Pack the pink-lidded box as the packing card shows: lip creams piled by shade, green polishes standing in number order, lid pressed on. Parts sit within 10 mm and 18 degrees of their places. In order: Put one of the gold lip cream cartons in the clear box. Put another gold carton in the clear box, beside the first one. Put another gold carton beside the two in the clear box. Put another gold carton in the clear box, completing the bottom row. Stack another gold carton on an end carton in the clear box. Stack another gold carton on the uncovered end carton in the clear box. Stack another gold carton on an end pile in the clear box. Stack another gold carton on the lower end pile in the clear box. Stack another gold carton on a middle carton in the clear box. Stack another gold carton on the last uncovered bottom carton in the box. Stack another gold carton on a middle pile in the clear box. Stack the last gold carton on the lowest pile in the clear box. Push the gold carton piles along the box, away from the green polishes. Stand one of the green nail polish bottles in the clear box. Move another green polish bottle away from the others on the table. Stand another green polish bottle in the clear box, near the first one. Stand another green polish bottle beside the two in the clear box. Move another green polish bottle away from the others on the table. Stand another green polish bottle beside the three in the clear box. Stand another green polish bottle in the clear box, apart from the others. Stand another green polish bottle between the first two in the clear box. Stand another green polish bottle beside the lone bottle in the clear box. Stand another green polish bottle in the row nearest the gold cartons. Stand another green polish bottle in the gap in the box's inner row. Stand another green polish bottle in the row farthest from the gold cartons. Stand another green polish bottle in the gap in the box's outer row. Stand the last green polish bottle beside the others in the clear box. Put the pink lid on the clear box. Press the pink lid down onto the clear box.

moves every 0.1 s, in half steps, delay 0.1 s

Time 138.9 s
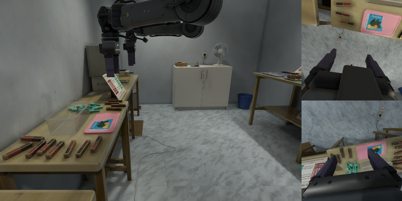C517 R469522516500600500499500400094e550474477 L459524428500600500501500600094e528471370

hold
B500500502
B499499506
B497498511
B496497517
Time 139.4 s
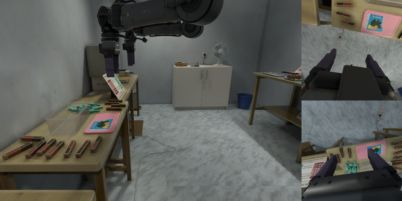C517 R468522515500600500500500400094e550474477 L459524427500600500500500600094e529471370

B495496523
B493494529
B492493535
B491493540
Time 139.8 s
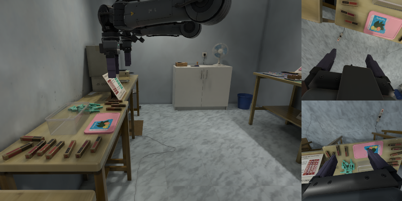C517 R464522511500600500506500400094e548474478 L460524423500600500494500600094e534471370

B490492544
B489491549
B488489554
B487489558
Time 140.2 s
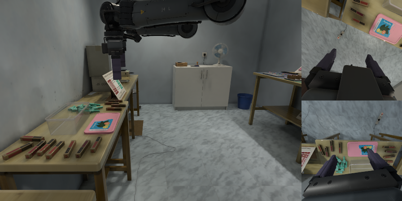C517 R455522500500600500522500402094e544474481 L466524412500600500478500598094e545471371

B487488562
B486487566
B485486570
B484486573
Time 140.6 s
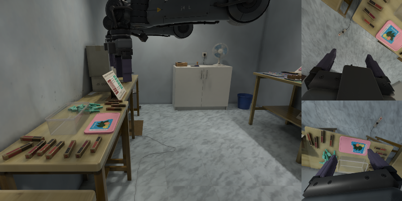C517 R447522484500600500541500409094e538474483 L474524400500600500459500591094e560471376

B484486576
B483485577
B483484579
B483484581
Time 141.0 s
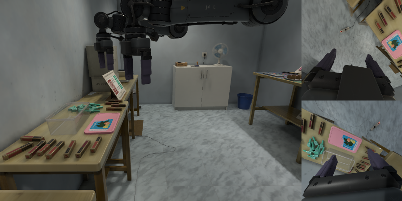C517 R442522463500600500561500421094e531474483 L488524388500600500439500579094e577471385

B482484583
B482484583
B482484584
B482484583
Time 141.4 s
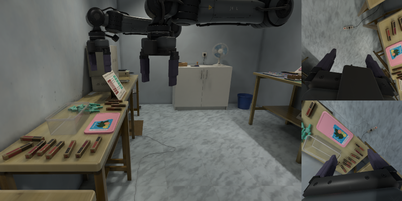C517 R441522440500600500579500439094e522474482 L505524379500600500421500561094e592471398

B482484584
B483484583
B483484581
B483484579
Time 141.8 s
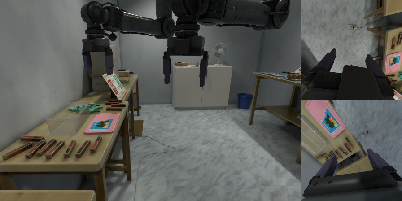C517 R447522417500600500592500461094e514474479 L524524375500600500408500539094e603471416

B483485578
B483485576
B484486572
B485487569
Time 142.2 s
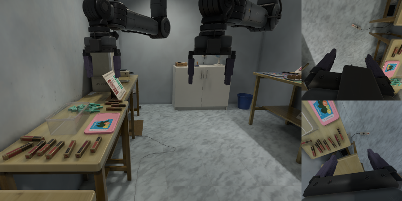C517 R457522398500600500599500484094e508474474 L543524376500600500401500516094e609471434

B486487566
B487488562
B487489558
B488490554
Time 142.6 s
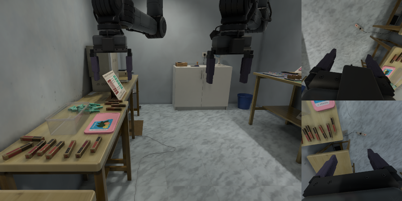C517 R469522385500600500600500504094e503474469 L557524379500600500400500496094e611471451

B489491550
B490492544
B491493539
B493493534
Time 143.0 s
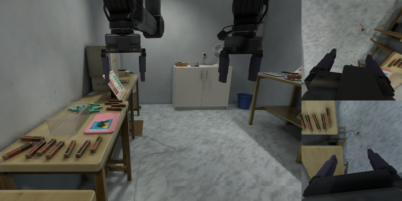C517 R479522376500600500598500519094e501474465 L567524384500600500402500481094e610471463

B494494528
B495496523
B496497518
B497498512
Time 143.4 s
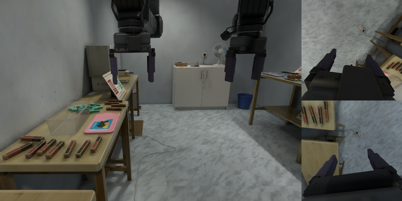C517 R486522372500600500596500527094e500474462 L573524387500600500404500473094e609471470

hold
hold
hold
hold
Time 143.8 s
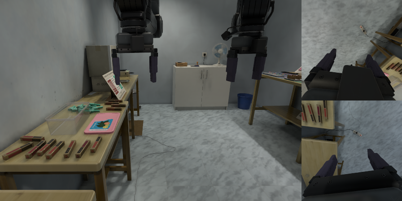C517 R487522372500600500596500528094e500474461 L573524388500600500404500472094e608471472

hold
E498499
E483496
E458489
E426481
E395474
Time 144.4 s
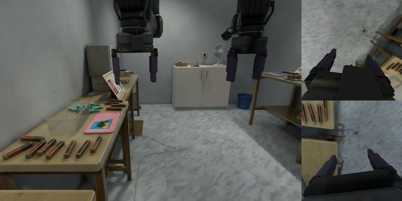C517 R487522372500600500596500528094e500474461 L573524388500600500404500472094e608471472

E371468
E354463
E347461
E349462
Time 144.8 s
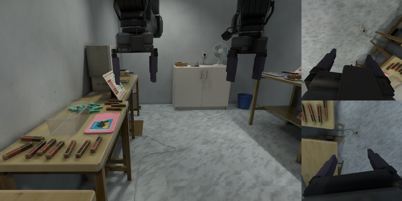C517 R487522372500600500596500528094e500474461 L573524388500600500404500472094e608471472

E362465
E385471
E414478
E449487
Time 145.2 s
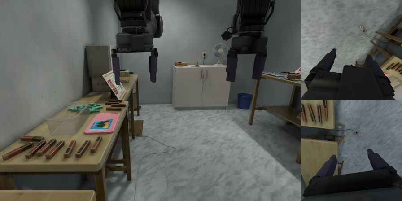C517 R487522372500600500596500528094e500474461 L573524388500600500404500472094e608471472

hold
hold
hold
hold
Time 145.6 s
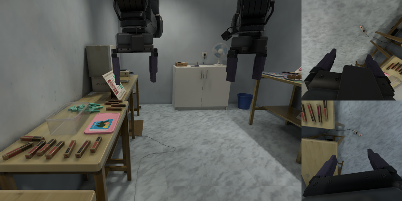C517 R487522372500600500596500528094e500474461 L573524388500600500404500472094e608471472

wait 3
R499500497
R496498492497498501500
R492494486494494504500
R489490479493490508500
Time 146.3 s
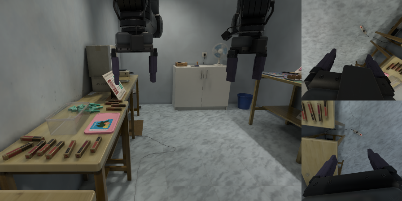C517 R486521370499600499596501529094e499474461 L573524388500600500404500472094e608471472

R486486469490488509500
R484482462487484512500
R483480455484480513500
R482476451482478515500
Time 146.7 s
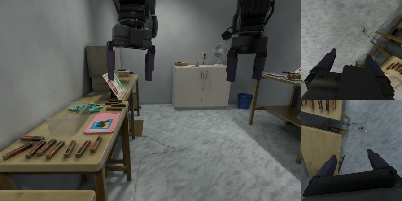C517 R483518363492599490591512539094e494474459 L574524388500600500404500472094e608471472

R485470443480474518500
R486468441480470520500
R487464438477468521500
R493462438476464523500
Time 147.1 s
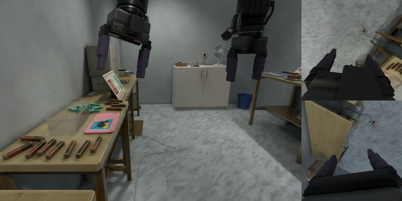C517 R479511351482594472578531554094e483473456 L573524388500600500404500472094e608471472

R498460437478460526500e433480479
R503460439479456526500e436476478
R512462445479454526500e431470478
R517464449479452528500e426464476
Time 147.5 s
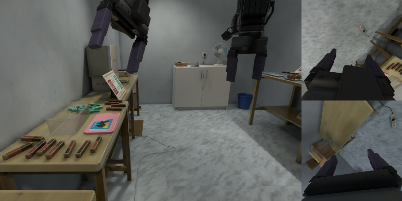C517 R480503337476584450550554568094e468468451 L574524388500600500404500472094e608471472

R522470457481448529500e426458476
R526476465484446530500e426452475
R528484476488444532500e428444475
R528494487491442531500e428438475
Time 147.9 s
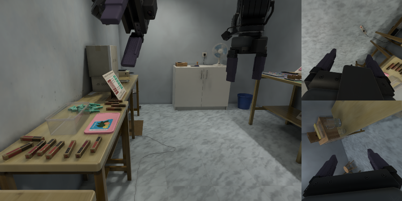C517 R485497328482571432507570571094e452459445 L573524388500600500404500472094e608471472

R526504499493442529500e430432476
R521514512495442530500e434428475
R512522524500442530500e439420475
R502530535504444529500e445414475
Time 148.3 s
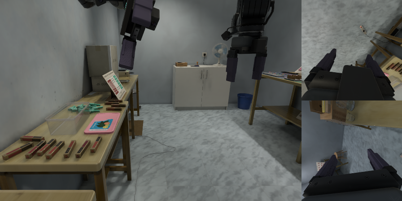C517 R490498329498565424460569560094e436444439 L573524388500600500404500472094e608471472

R489534545506446530500e451412477
R477538555510446529500e455408477
R463540565515448527500e462402477
R448536570516452525500e469400480
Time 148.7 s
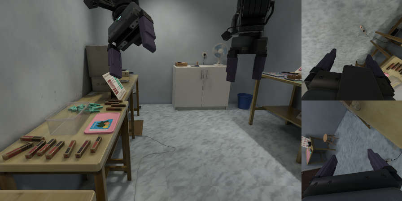C517 R487506340514571431424552539094e425424434 L574524388500600500404500472094e608471472

R437534577518456526500e477404483
R425528581521460525500e483402483
R416518582521462523500
R407508583522466521500
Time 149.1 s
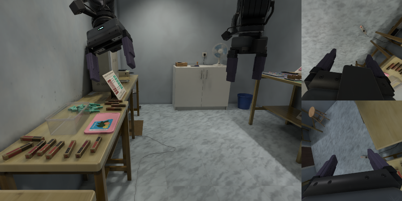C517 R472513357519583447407532516094e419402430 L574524388500600500404500472094e608471472

R404502586525470520500
R401492581525474518500e505412493
R400482578523478517500e510420495
R404474575522482517500e515424495
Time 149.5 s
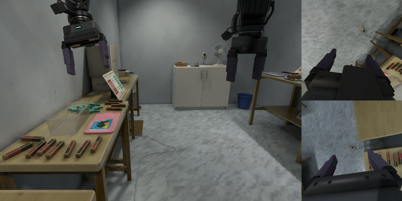C517 R450512376516593467401516499094e420382427 L573524388500600500404500472094e608471472

R411468573522486515500e516428497
R416462565521488512500e518432498
R422460560519490511500e520440497
R431460558518492509500e519446501
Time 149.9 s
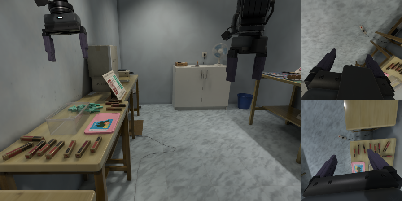C517 R430504391508598484401506490094e423365427 L573524388500600500404500472094e608471472

R441460550514494507500
R448462542512496507500
R456464537512496507500
R465470532509496505500
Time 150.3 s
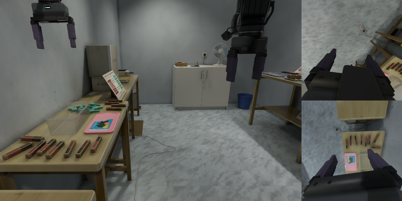C517 R417495402503600495401502486094e427354427 L573524388500600500404500472094e608471472

R474476524507498503500
R481482516506500502500
R488488510504500501500
hold
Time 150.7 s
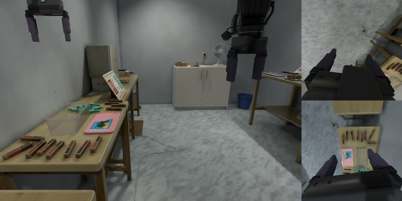C517 R412490407500600500401500485094e430349427 L573524388500600500404500472094e608471472

hold
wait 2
R500506500 L500506500
R500514500e499514504 L500514500e500514500
R500522500e500522504 L500522500e500526500
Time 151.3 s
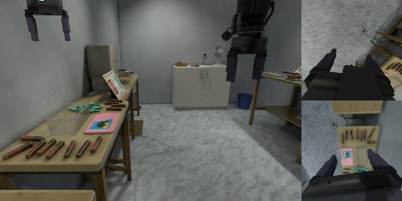C517 R412491407500600500401500485094e430349426 L573524388500600500404500472094e608471472

R500528500e502528501 L500528500e500532500
R500534500e500534500 L500534500e500536500
R500542500e498542499 L500542500e500540500
R500550500e496548499 L500550500e500540500
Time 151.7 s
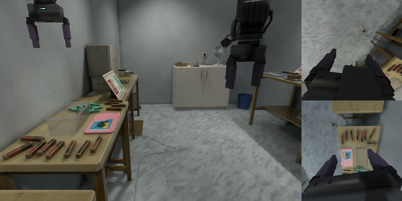C517 R412497407500600500401500485094e430356427 L573531388500600500404500472094e608478472

R500550500e496548499 L500550500e500540500
R500542500e500542500 L500542500e500540500
R500540500e500540500 L500540500e500540500
R500538500e500538500 L500538500e500540500
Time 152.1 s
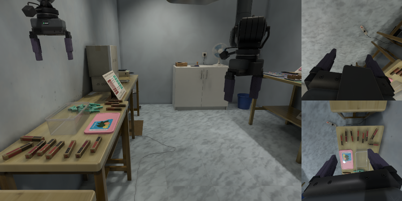C517 R412508407500600500401500485094e430366427 L574541388500600500404500472094e608487472

R500540500e500538500 L500538500e500540500
R500540500e500540500 L500540500e500540500
R500540500e500540500 L500540500e500540500
R500540500e500540500 L500540500e500540500
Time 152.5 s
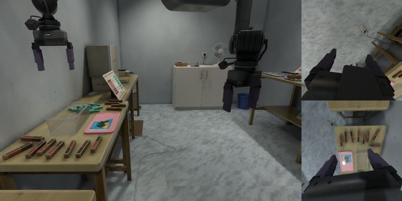C517 R412517407500600500401500485094e429375427 L573550388500600500404500472094e608496472

R500540500e500540500 L500540500e500540500
R499538502e502538501 L500538500e500540500
R500540500e500540500 L500540500e500540500
R500540500e500540500 L500540500e500540500
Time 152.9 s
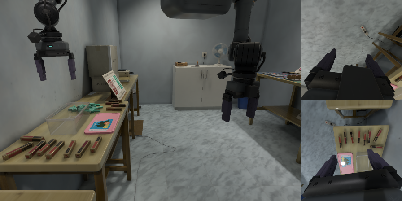C517 R412525407500600500401500485094e430384427 L573559388500600500404500472094e608505472

R500538500e500538500 L500538500e500540500
R500540500e500540500 L500540500e500540500
R500540500e500540500 L500540500e500540500
R500540500e500540500 L500542500e500540500
